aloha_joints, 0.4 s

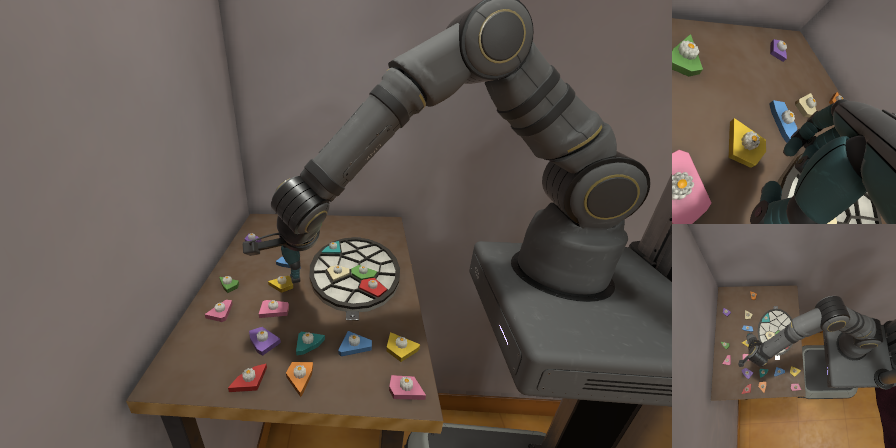R joints 2 38 16 98 121 -58 -58, 522 -13 902, -1 -1 -100, 32 -95 0, 17, tips 14 19 91, 14 60 92, 6 37 62. Torso joints 578. Base. Camera 383 513 1289, 9 -88 -47, -99 -10 -1
[0.031, 0.666, 0.283, 1.718, 2.103, -1.007, -1.019, 0.21, 0.014, 0.019, 0.091, 0.014, 0.060, 0.092, 0.006, 0.037, 0.062, 0.578, 0.000, 0.000, 0.000]

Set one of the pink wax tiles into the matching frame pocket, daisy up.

[-0.037, 0.973, 0.332, 1.203, 2.065, -1.059, -1.313, 0.21, 0.014, 0.019, 0.091, 0.014, 0.060, 0.092, 0.006, 0.037, 0.063, 0.578, 0.000, 0.000, 0.000]
